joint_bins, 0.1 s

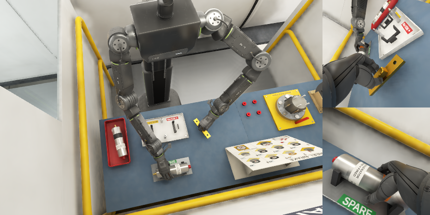R joints 28 11 -38 50 -2 -13 53, 628 -109 35, 31 30 -90, 95 -6 31, 66, tips 12 0 105, 18 78 105, 3 79 106, -10 79 102, -22 79 90. L joints 58 51 -111 97 18 -8 25, 431 157 60, 23 -1 -97, -34 93 -9, 11, tips 12 -27 104, 20 -51 105, 5 -51 105, -8 -36 46, -19 -36 42. Torso joints 929. Base. Camera 665 -182 1197, -35 10 -93, 26 97 1

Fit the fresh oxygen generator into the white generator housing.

128 128 128 129 128 128 128 208 128 128 128 128 128 128 128 128 128 128 128 128 128 128 128 128 128 128 128 128 128 128 0 128 128 128 128 128 128 128 128 128 128 128 128 128 128 128 128 128 128 128
